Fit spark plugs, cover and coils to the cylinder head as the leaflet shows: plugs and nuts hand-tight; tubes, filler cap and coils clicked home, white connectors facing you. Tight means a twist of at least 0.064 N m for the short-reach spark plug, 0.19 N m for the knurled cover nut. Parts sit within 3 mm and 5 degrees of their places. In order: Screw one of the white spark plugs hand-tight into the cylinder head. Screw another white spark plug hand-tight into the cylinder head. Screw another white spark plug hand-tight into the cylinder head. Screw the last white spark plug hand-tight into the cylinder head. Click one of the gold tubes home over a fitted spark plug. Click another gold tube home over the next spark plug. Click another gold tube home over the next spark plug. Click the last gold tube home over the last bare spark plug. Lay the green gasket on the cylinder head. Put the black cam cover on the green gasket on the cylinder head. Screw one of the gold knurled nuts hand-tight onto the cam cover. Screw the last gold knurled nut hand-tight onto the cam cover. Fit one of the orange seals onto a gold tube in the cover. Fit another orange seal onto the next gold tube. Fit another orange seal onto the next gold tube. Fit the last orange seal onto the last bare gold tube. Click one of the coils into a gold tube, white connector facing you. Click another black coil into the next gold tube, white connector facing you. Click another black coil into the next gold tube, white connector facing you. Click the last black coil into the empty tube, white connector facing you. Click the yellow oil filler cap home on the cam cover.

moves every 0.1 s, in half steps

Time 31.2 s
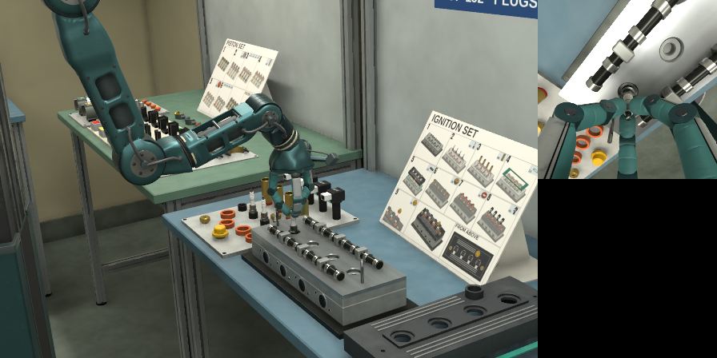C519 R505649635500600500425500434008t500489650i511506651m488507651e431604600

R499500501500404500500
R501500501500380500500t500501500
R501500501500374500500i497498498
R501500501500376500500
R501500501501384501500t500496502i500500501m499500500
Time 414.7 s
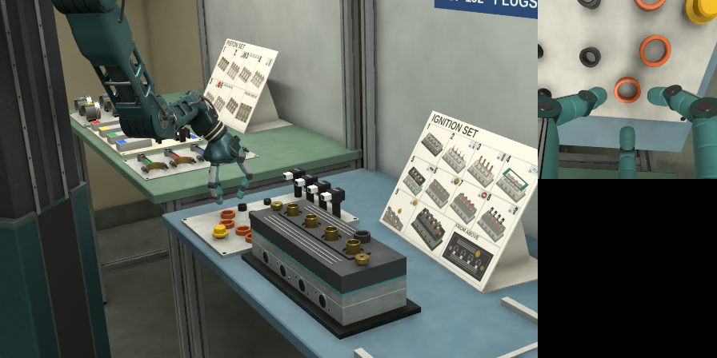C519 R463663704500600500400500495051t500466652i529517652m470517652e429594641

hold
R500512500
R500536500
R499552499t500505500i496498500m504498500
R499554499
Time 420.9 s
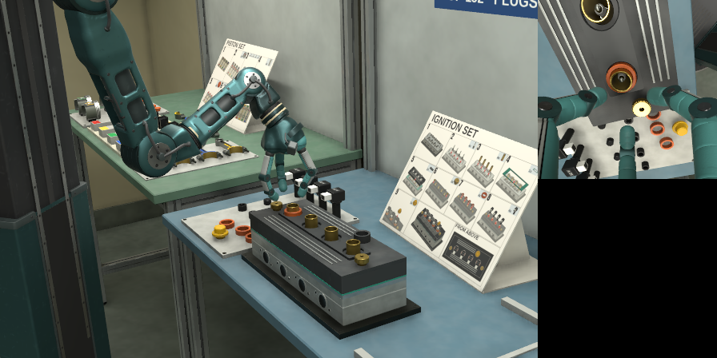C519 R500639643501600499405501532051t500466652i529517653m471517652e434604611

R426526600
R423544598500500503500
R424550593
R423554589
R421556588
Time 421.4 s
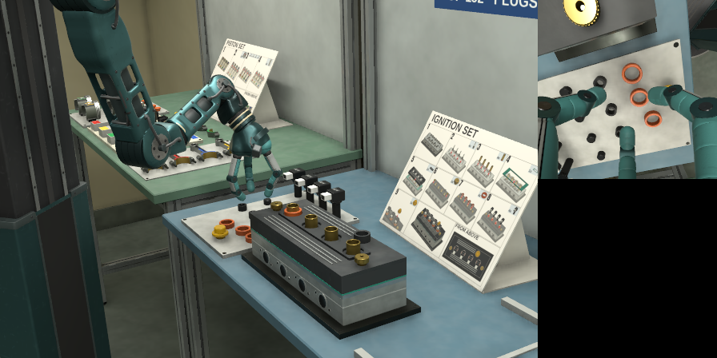C519 R480650668500600498405501532052t500465652i530517653m470517652e430603619

R421556588504500501500
R425554583
R443548564
R463536542
R482520519
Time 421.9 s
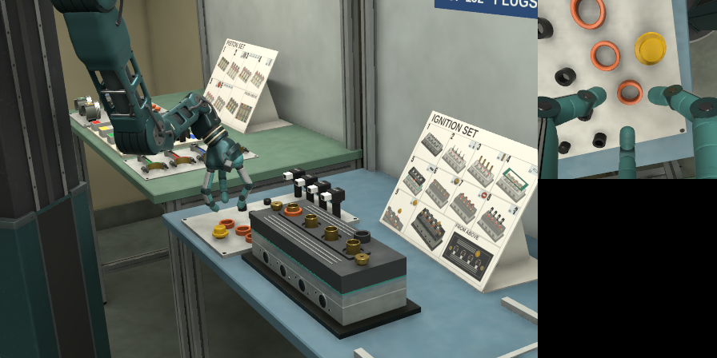C519 R464662687500600499405500532052t500465652i530517653m470517652e428599630

hold
hold
hold
R501526499
R501550499t500502500i497498500m502499500
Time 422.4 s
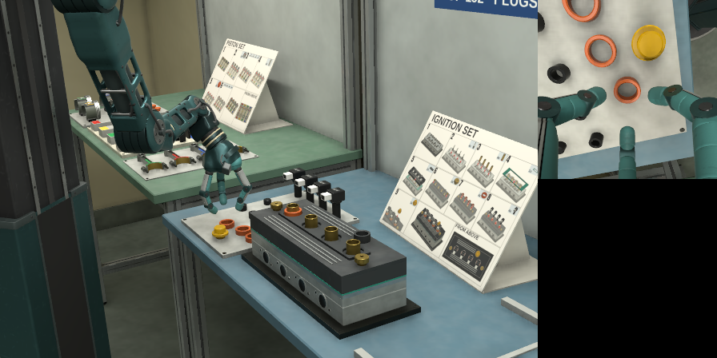C519 R463665688500600500405500532052t500465652i530517653m470517652e428599631

R500556500t500504500i495497500m504497500
R500546500t500504500
R499528499t500504500i495497500m504498500
Rt500504500i495497500m504497500
R500500500t500504500i495497500m504498500
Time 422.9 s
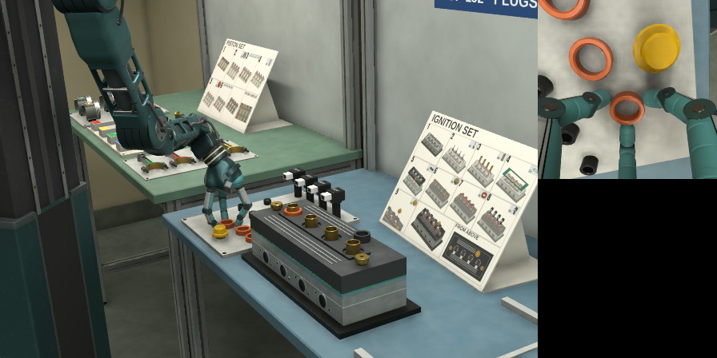C519 R463675688499600500405499532039t500471652i523513653m476514652e428598633

Rt500504500i495497500m504498500
Rt500504500i499500500m501500500
Rt500505498i492495496m508496497
R501498499t500511495i484491492m516491492
R503480497t500515493i478488488m522488488
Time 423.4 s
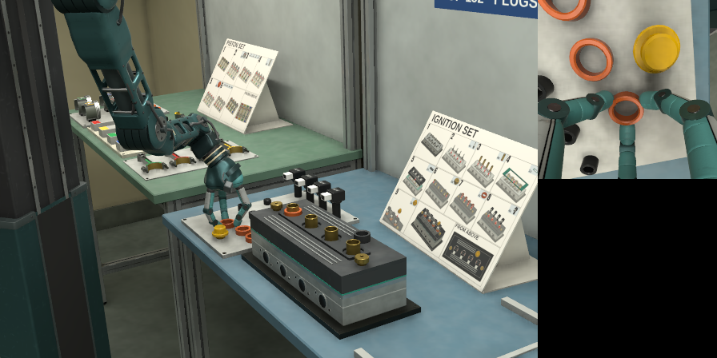C519 R464674687499600500405499532033t500474652i520512652m478513652e428598633

R508456491m521488489
R524438468i480489489
R545428443
R558430426
R564434417
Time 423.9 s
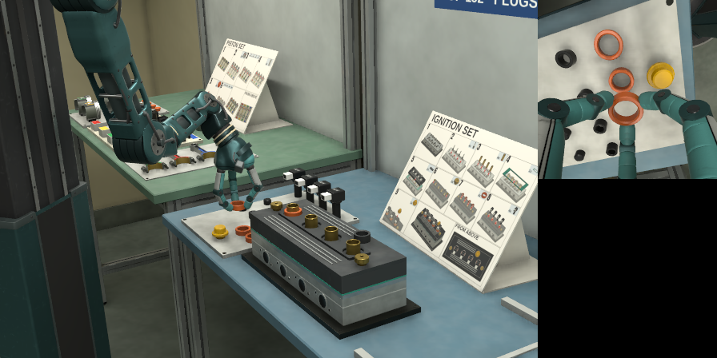C519 R473658675499600501405499532032t500475652i520511652m478513652e428602623

R565438413
R566438414
R565440413
R565442413
R566452408
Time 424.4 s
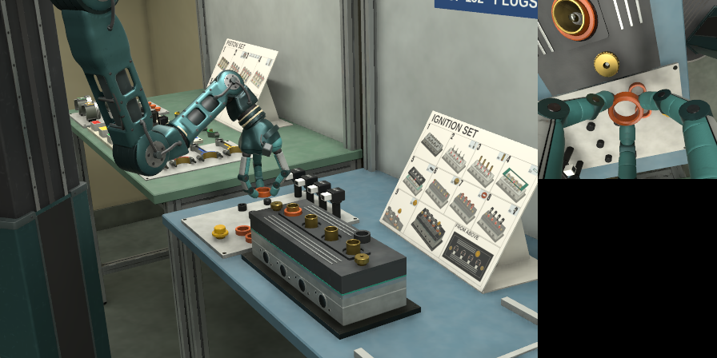C519 R490642652499600501405499532032t500475652i520511652m478513652e430604612

R569464406
R570480401
R571490400
R570500401
R565504407
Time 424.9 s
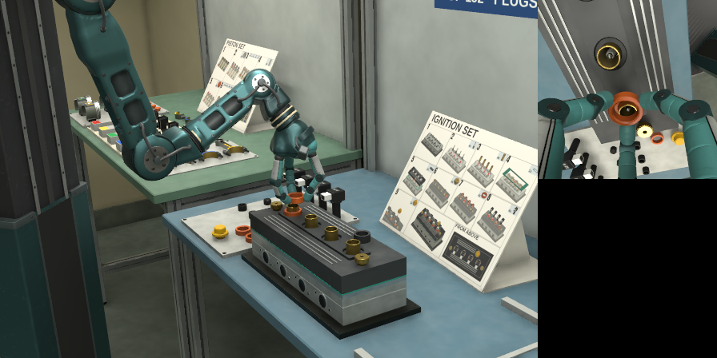C519 R508638627499600500405499532032t500475652i520511652m478513652e435604606

R550512426
R532514451
R516510477
hold
R500500500
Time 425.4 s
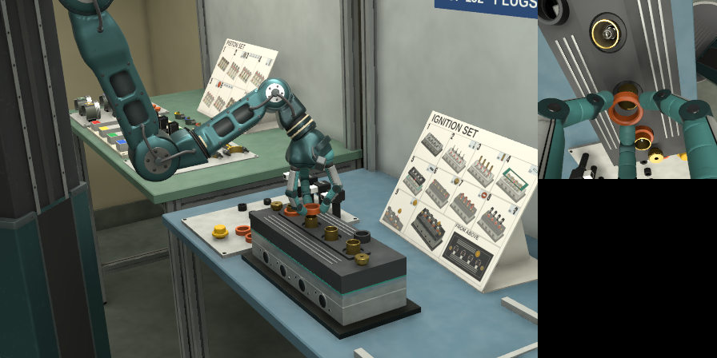C519 R514640617499600500405499532032t500475652i520511652m478513652e438604604

R497500500499500499500
hold
hold
R500510500500500497500
R499518499498500496500
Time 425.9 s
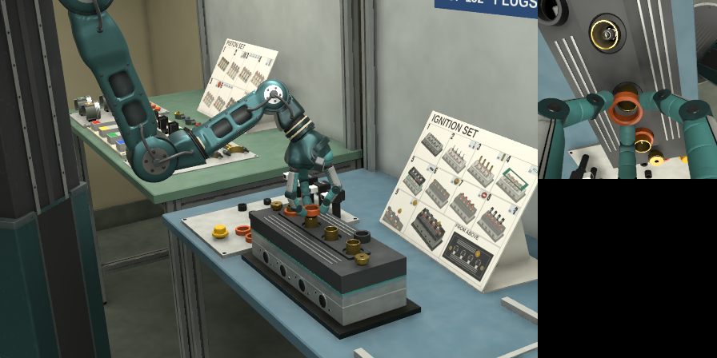C519 R513642617501600499405501532032t500475652i520511652m478513652e437604603

R497520500
R497516500
R500510500
hold
hold
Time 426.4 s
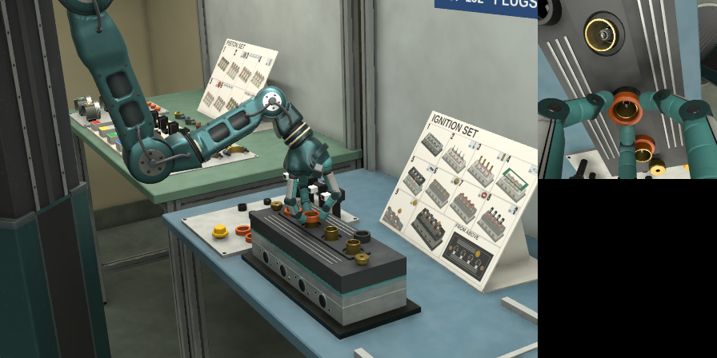C519 R513645617501600499405502532032t500475652i519511652m478513652e435605603

hold
R500506500t500515493i481490490m519488490
R500512500
R500516500
R499512501
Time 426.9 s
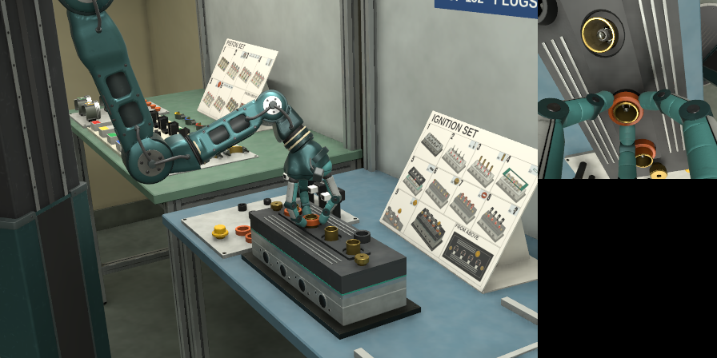C519 R513647617501600499405502532032t500475651i519511652m478513652e435605603

R499506501
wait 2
Rt500508497i490495496m510494496
R500498500t500501500i499500500m501500500
Rt500499500i501500500m499500500
R500498500t500499500i501501500m499501500
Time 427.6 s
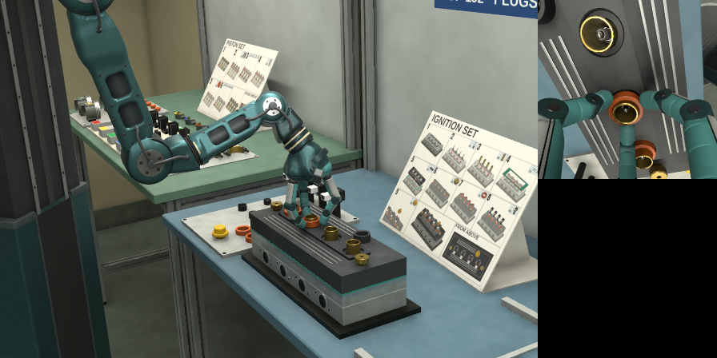C519 R513647617502600499405502532035t500473652i521512652m477513652e435605603

Rt500498499i501501499m499501499
Rt500498500i502501500m498501500
Rt500497500i502501500m498501500
Rt500499500i504502500m498501500
R500496500t500499500i504502500m498501500
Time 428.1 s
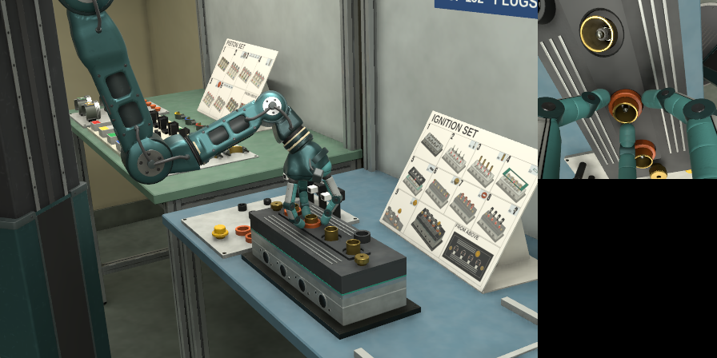C519 R513647617502600499405502532041t500470652i524514652m475515652e435605603

R500478500
R496460507501498499500t500497500i504502500m497502500
R479454535500492500500t500496500i504502500m497502500
R459460568500488500500t500497500
R444474593500486500500t500498501
